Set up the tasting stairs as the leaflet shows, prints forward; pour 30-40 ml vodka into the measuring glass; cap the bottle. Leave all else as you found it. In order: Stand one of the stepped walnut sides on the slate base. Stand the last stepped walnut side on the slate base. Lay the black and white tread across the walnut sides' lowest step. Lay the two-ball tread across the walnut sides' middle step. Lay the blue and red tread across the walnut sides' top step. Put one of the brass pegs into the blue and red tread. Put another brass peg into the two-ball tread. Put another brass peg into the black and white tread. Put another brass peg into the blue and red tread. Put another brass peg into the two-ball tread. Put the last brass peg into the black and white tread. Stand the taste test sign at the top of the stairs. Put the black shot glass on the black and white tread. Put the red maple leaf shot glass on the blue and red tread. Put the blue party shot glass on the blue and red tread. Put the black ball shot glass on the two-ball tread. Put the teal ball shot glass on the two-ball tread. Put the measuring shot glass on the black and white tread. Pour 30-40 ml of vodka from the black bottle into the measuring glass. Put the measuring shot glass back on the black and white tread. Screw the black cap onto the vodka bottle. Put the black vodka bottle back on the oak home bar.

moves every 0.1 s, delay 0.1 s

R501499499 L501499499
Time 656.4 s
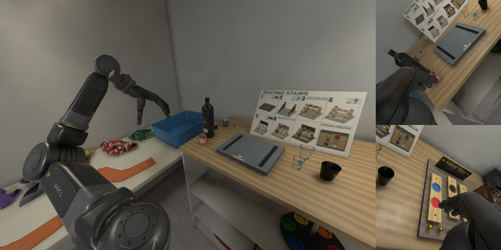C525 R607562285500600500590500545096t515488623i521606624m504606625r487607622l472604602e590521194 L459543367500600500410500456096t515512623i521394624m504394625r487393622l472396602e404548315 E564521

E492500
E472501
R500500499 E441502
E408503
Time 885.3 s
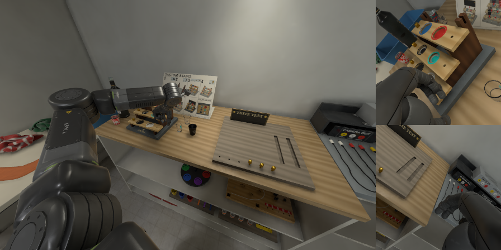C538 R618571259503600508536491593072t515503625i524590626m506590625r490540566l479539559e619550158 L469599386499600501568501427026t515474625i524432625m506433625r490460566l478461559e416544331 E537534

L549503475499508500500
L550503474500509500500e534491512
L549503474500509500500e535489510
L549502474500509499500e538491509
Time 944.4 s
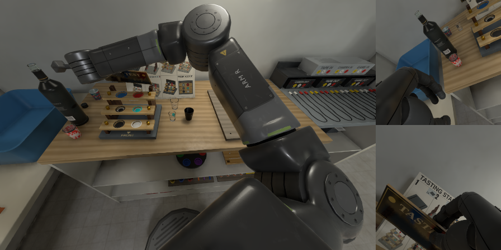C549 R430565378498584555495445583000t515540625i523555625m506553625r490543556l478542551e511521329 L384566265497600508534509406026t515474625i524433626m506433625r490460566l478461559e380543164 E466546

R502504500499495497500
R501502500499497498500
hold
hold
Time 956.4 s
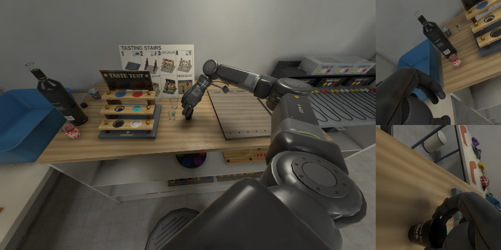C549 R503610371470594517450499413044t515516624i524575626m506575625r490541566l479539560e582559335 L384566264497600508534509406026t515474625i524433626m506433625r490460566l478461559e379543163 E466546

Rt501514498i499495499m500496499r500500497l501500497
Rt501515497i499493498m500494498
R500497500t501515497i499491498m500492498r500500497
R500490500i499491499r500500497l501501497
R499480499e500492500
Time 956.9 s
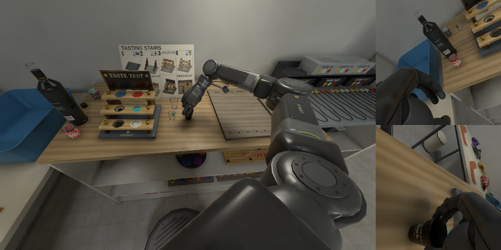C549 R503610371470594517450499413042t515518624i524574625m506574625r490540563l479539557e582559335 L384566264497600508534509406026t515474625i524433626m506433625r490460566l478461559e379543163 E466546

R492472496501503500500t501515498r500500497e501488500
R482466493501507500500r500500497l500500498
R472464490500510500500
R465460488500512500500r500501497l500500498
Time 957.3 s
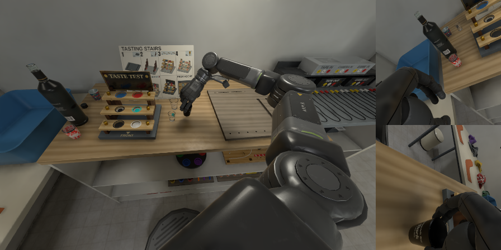C549 R499601370471594519446500416042t515517624i524574626m506574625r491540560l479540554e581556335 L384566264497600508534509406026t515474625i524433626m506433625r490460566l478461559e379543163 E466546

R461462487500514500500
R459464486500515500500e484484507
R456470484500517500500r499501499l500501499
R452475483500520501500
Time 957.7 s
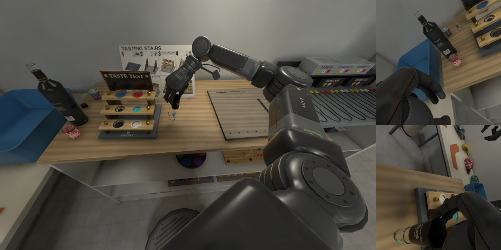C549 R484585365476594524431500428042t515517624i524574626m506574625r491541557l479540552e576551337 L384566264497600508534509406026t515474625i524433626m506433625r490460566l478461559e379543163 E466546

R450484482500523501500
R448491482500524501500r500501499l500501499e469484508
R447496482500525500500e463480507
R447498483500526500500e458480506
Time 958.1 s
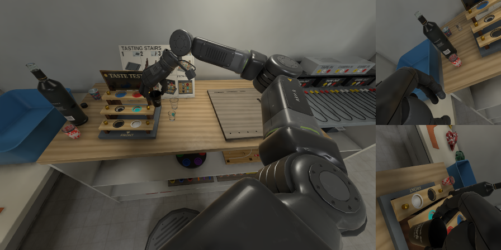C549 R464578358484594530412500453042t515517624i524574626m506574625r490542557l479541551e565544341 L384566264497600508534509406026t515474625i524433626m506433625r490460566l478461559e380543163 E466546

R446499482500526501500e452478503
R447500482500526501500
R448501483501526500500
R449503483501525500500
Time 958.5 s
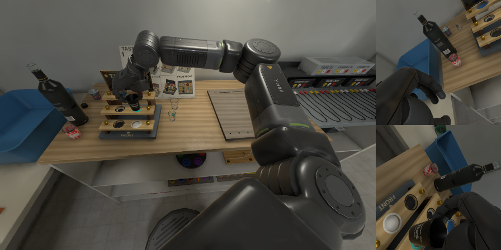C549 R442578351496594533401500488042t515517624i524574626m506574625r490543556l478542551e545536342 L384566264497600508534509406026t515474625i524433626m506433625r490460566l478461559e380543164 E466546

R454514485501523501500
R464524489501518501500
R481534495500511500500e470510494
R495536499
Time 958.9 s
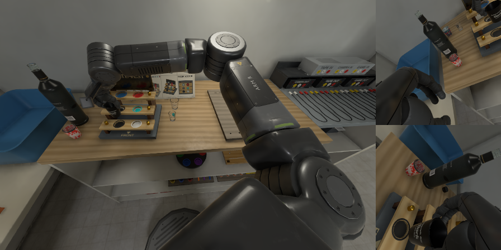C549 R423583345506594533402500519042t515517624i524574626m506574625r490543556l478542551e522533338 L384566264497600508534509406026t515474625i524433626m506433625r490460566l478461559e380543164 E466546

R502523501
hold
hold
R501499499
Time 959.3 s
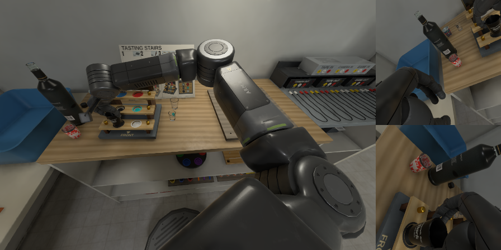C549 R421593344508594533403500523042t515517624i524574626m506574625r490543556l478542551e519537338 L385566264497600508534509406026t515474625i524433626m506433625r490460566l478461559e380543164 E466546

hold
hold
R503499501
hold
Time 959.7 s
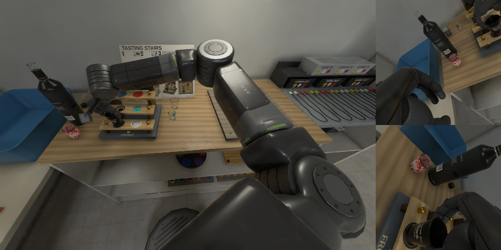C549 R421593344508594533403500523042t515517624i524574626m506574625r490543556l478542551e519537338 L384566264497600508534509406026t515474625i524433626m506433625r490460566l478461559e380543164 E466546

hold
hold
R502502500501500502500
R502506500501500503500
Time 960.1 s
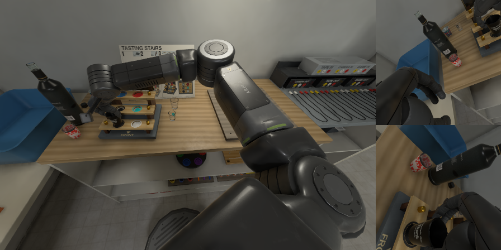C549 R422593344508594533403500523042t515517624i524574626m506574625r490543556l478542551e519537338 L384566264497600508534509406026t515474625i524433626m506433625r490460566l478461559e380543164 E466546

R503508500
R502506499
R501504499
R501503499
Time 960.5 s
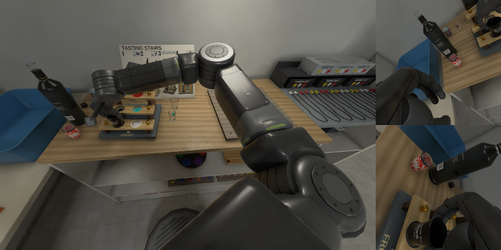C549 R422596344506594534403498523042t515517624i524574626m506574625r490543556l478542551e520539339 L384566264497600508534509406026t515474625i524433626m506433625r490460566l478461559e380543164 E466546

R501503500
R502502500
R502502500
hold
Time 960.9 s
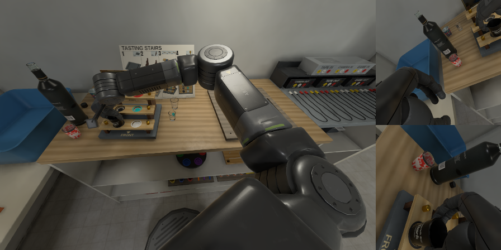C549 R422598345506594534403498523041t515517624i524574626m506574625r490543556l478542551e520540339 L384566264497600508534509406026t515474625i524433626m506433625r490460566l478461559e380543164 E466546

hold
Rt502511498i500494499m500495499 L498507519500492500500t500502500i500498500m500498500
Rt501504500i500498500m500498500 L495515538499484499500t500507500i500493500m500492500
Rt500499500i500501500m500501500 L493519548498480499500t500513500i500487500m500487500
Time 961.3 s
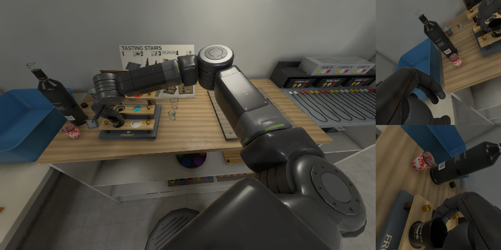C549 R422598345505594534403497523041t515517624i524574626m506574625r490543556l478542551e520540339 L384566265497600508535509407026t515474625i524433626m506433625r490460566l478461559e379541166 E466546

Rt500499500i500501500m500501500 L493518549499480499500t500515500i500485500m500485500e492474554
R501497500t500498500i500502500m500502500 L493518548500480499500e496478556
R501490499t500498500i500502500m500502500 L493518547500480499500e499483559
R502479498t500494500i500507500m500506500r500499501l500499501 L493519547499479499500e502489562
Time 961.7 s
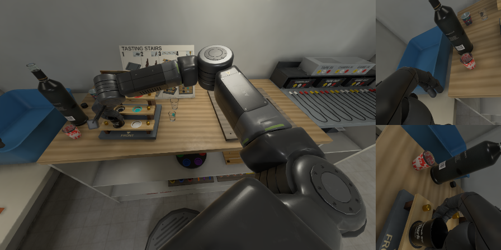C549 R422599344506594534403498523045t515515624i524576626m506576625r490543556l478542551e520540339 L380575286497600505562506422056t514489625i524417626m506417626r490460566l478461559e375531188 E466546

R505470499500500501500t500492500i500509500m500509500r500497503 L493517547500479499500i500499500e507492564
R522473501498503502500t500494500r500498506l500499504 L493518548500480499500e511496563
R541481504496506503500t500498500l500499504 L493518547499480500500
R552484504495508504500l501499506 L494518548499480500500
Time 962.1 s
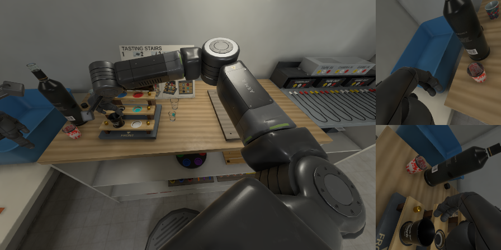C549 R425589344505594533403497524061t515508624i524584626m506584625r490540559l478541552e524535339 L377583306499600503582503443060t515491625i524415626m506416625r490460566l478461559e378527213 E466546

R554484504495508504500r500500502e553495505 L494518547499480500500
R552484503495507503500r500500502l501499504e551494501 L492518546500480499500
R552485503495508503500r500500502l500500502e551497498 L492519545500480499500
R551485503494508503500r500500502e551500495 L494521535500484500500
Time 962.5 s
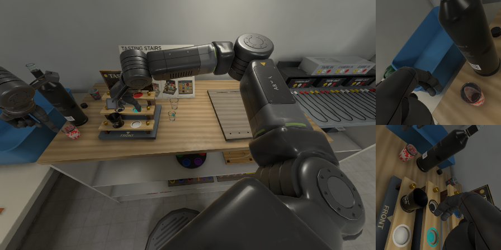C549 R443584346503596527406493534062t514509624i524585626m506585625r490540563l479539558e545533341 L373591323499600500594501465060t515491625i524415626m506416625r490460566l478461559e386531238 E466546

R552485503494508503500r500500502l500500501 L496521523500489500500
R552485503495507503500r500500502 L498514510
R551484502495508503500
R550484502495508503500
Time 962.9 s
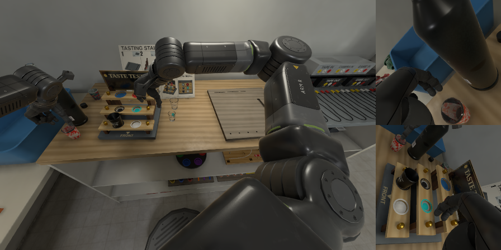C549 R467577347500598518411492546062t514509624i524585626m506585625r490540565l479539560e567535338 L371600336501600499599499485060t515491625i524415626m506416625r490460566l478461559e395539253 E466546

R550485502495508503500
R550485503495507503500
R551485504495507503500
R551485503495508503500
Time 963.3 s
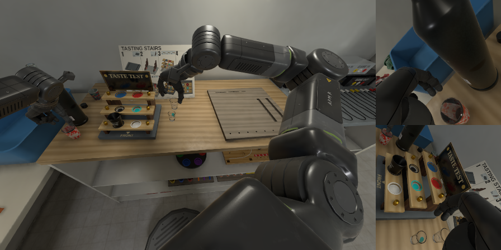C549 R488571349496599511418491556062t514509624i524585626m506585625r490540566l479539560e588540330 L371600336500600500599500485060t515491625i524415626m506416625r490460566l478461559e395539253 E466546

R547486502495507503500
R529490500497504502500
R510495500499502500500
hold
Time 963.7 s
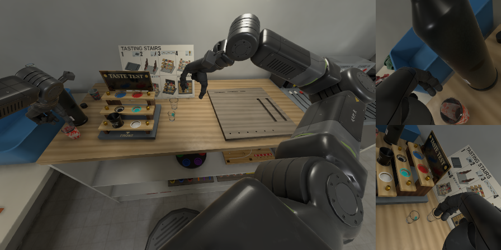C549 R505567350492600506423490564062t514509624i524585626m506585625r490540566l479539560e602546319 L370600336500600500599500484060t515491625i524415626m506416625r490460566l478461559e394539253 E466546

R498499499
hold
hold
L500498498
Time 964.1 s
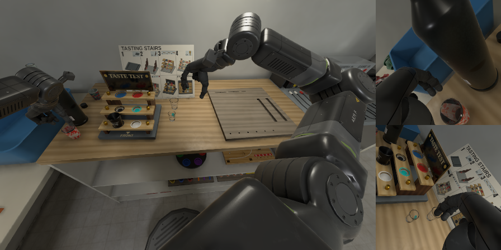C549 R506566350493600505424491564062t514509624i524585626m506585625r490540566l479539560e602546320 L370600336500600500599500484060t515491625i524415626m506416625r490460566l478461559e395539253 E466546

R499498497 L499498497
R499498497
hold
R500499498
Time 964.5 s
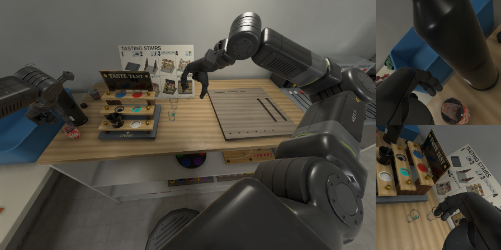C549 R506566350493600505424491564062t514509624i524585626m506585625r490540566l479539560e601546320 L370600336500600500599500484060t515491625i524415626m506416625r490460566l478461559e394539253 E466546

hold
L500503499
L499511499
L498518499
L499517499
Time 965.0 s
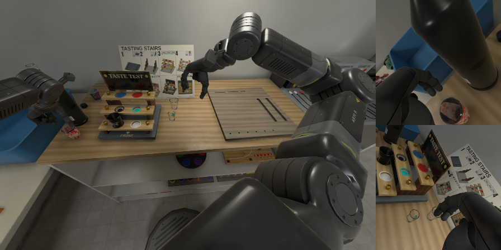C549 R506566350493600506424491564062t514509624i524585626m506585625r490540566l479539560e602546320 L370602336500600500599500484060t515491625i524415626m506416625r490460566l478461559e394540253 E466546

L499514499
L500511499
L500509498
L500504498
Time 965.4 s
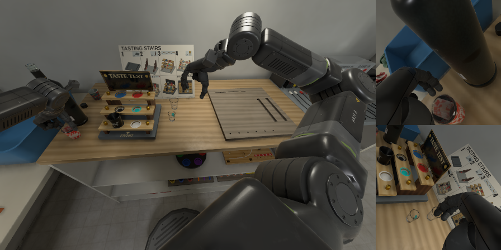C549 R506566350493600505424491564062t514509624i524585626m506585625r490540566l479539560e602546320 L370608336500600500599500484060t515491625i524415626m506416625r490460566l478461559e394544254 E466546

hold
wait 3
L499499499
hold
L499500499
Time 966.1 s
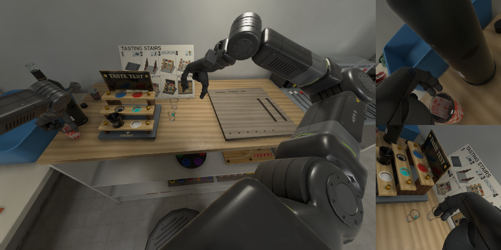C549 R506566350493600505424491564062t514509624i524585626m506585625r490540566l479539560e602546320 L370610336500600500599500484060t515491625i524415626m506416625r490460566l478461559e394545254 E466546

hold
hold
Li500501500m500502500
Lt500496500i500505500m500505500
Lm500505500
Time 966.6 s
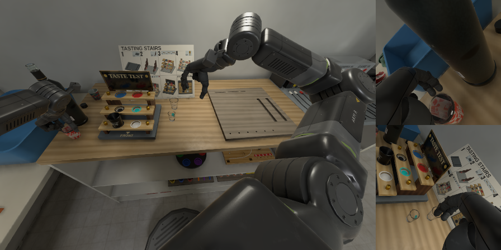C549 R506566350493600505424491564062t514509624i524585626m506585625r490540566l479539560e602546320 L370610336500600500599500484060t515491625i524416626m506416625r490460566l478461559e394545254 E466546

Li500505500m500505500
Lt500497500i500505500m500505500
Lt500497500i500505500m500505500
Lt500496500i500505500m500505500
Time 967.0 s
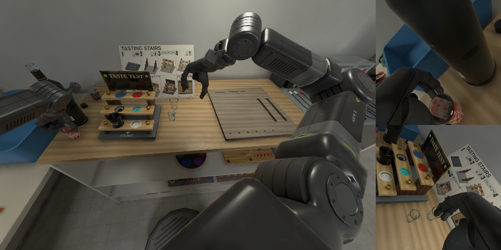C549 R506566350493600505424491564062t514509624i524585626m506585625r490540566l479539560e602546320 L370610336500600500599500484049t515487625i524422626m506423626r490460566l478461559e394545254 E466546

Lt500496500i500505500m500505500
Lt500500499i500506500m500502500
Lt500497499i500501499
Lt501491499i500503499m500503499r500499498l500500499
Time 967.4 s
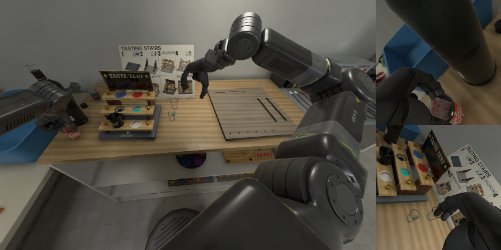C549 R506566350493600505424491564062t514509624i524585626m506585625r490540566l479539560e602546320 L370610336500600500599500484044t515486625i524427626m506426626r490460566l478461559e394545254 E466546

Lt501484498i499504499m500506498r500500497l501500497
L500498498t501484498i499506499m500507498
L500491498t501485498i499508499m500508498r500500497
L500482498i499509499m500509498r500500497l500500498e501488499
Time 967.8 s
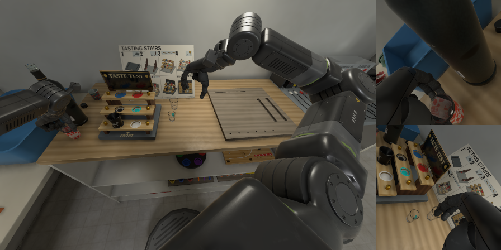C549 R506566350493600505424491564062t514509624i524585626m506585625r490540566l479539560e602546320 L370610336500600500599500484042t515483624i524426625m506427625r490460563l479460556e394545254 E466546

L501479497500507500500l500500498
L502483495500516500500m500508498r500500497l500499498
L502489492500522500500
L502494491500526500500t501484497r500499497l500499498
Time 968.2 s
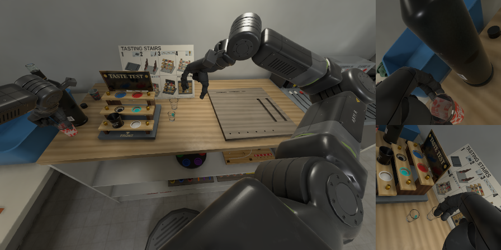C549 R506566350493600505424491564062t514509624i524585626m506585625r490540566l479539560e601546320 L370603335500600499595500470041t515484624i524427626m506427626r490460560l479460554e391540250 E466546

L503497491501528500500
L503498491501528500500e482498473
Re500498499 L504498491500528499500r500499498l500499498e485499475
L504498491500528499500e487501478
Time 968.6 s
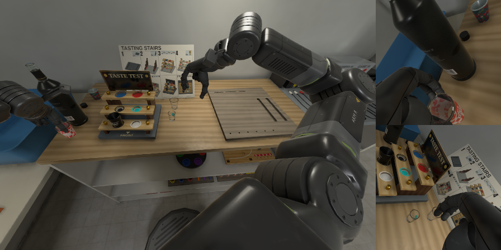C549 R506566350493600505424491564062t514509624i524585626m506585625r490540566l479539560e602545320 L372602332499600500576500435041t515484624i524427626m506427626r490459558l479459552e384538239 E466546

L503497491500528500500
L503500491500528500500t500485498r499498499
L503499491500529499500
L502498491501529499500
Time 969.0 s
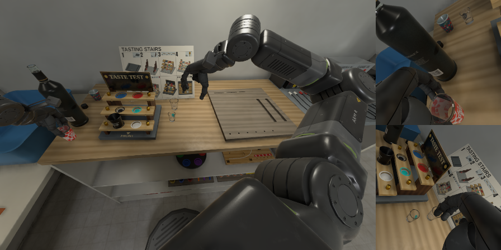C549 R506567350493600505424491564062t514509624i524585626m506585625r490540566l479539560e602546320 L373603329500600499545500410041t515484624i524427626m506427626r490458556l478458551e379541230 E466546

L502497491501528500500
L503498491500528500500
L504498491500528500500
L504499491500529500500
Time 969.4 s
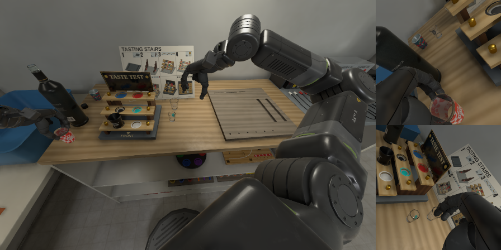C549 R506567350493600505424491564062t514509624i524585626m506585625r490540566l479539560e602546320 L375602326500600500505500400041t515484624i524427626m506428626r490457556l478458551e376545224 E466546

L504499491500529500500e499512501
L503499491500528500500e501509504
L503504493500524500500
L503509494501519500500
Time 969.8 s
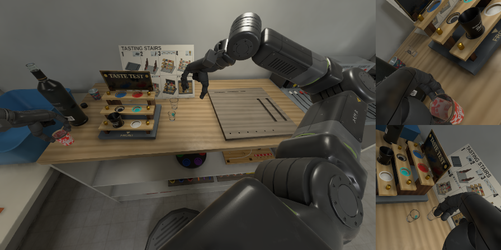C549 R506566350493600506424491564062t514509624i524585626m506585625r490540566l479539560e602546320 L376602323500600500466500406041t514484624i524427626m506428626r490457556l478458551e375550224 E466546

L502512495500512500500
hold
hold
hold
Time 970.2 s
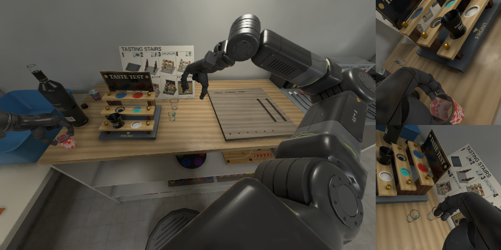C549 R506567350493600505424491564062t514509624i524585626m506585625r490540566l479539560e602546320 L377606322500600500453500412041t514484624i524427626m506428626r490457556l478458551e376554226 E466546

L500502499
L499506500500500501500
L500507500
L500505500
L500504499
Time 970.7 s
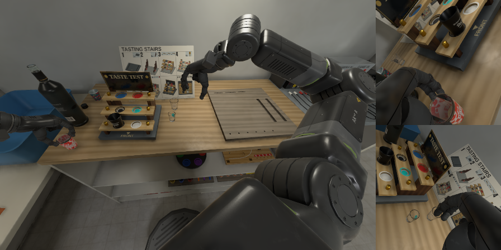C549 R506567350493600506424491564062t514509624i524585626m506585625r490540566l479539560e602546320 L376608322499600500453500412041t514484624i524427626m506428626r490457556l478458551e376555226 E466546

L500503499
L500503499
L501502499
L500501498
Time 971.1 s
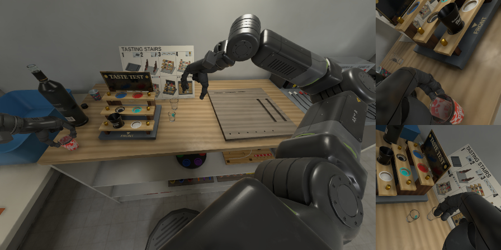C549 R506567350493600505424491564062t514509624i524585626m506585625r490540566l479539560e602546320 L376610322499600500453499412041t514484624i524427626m506428626r490457556l478458551e376556227 E466546

L500500498t502484497
hold
hold
L500499499t501488499i500506499m500506498
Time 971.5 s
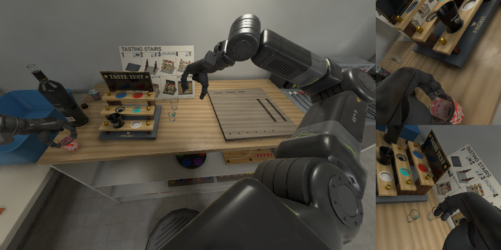C549 R506567350493600505424491564062t514509624i524585626m506585625r490540566l479539560e602546320 L376611322499600500453499412041t515484624i524427626m506427626r490457556l478458551e376557226 E466546

Lt500496500i500502500m500502500
Lt500501500i500499500m500499500
Lt500501500m500498500
Lt500501500i500498500m500498500
Lt500502500i500497500m500497500
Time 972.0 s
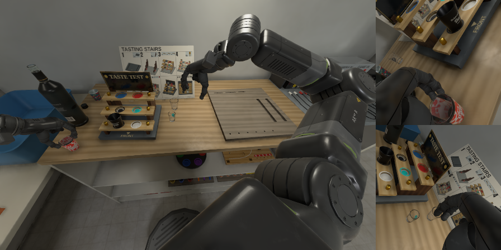C549 R506567350493600506424491564062t514509624i524585626m506585625r490540566l479539560e602546320 L376611322500600500453500412045t515486625i524426626m506426626r490457556l478458551e376557226 E466546

Lt500505500i500493500m500493500r500501501l500501501
Lt500508500i500490500m500490500r500501502
Lt500505500r500502506l501502505
Lt500501500r500501504l501501504
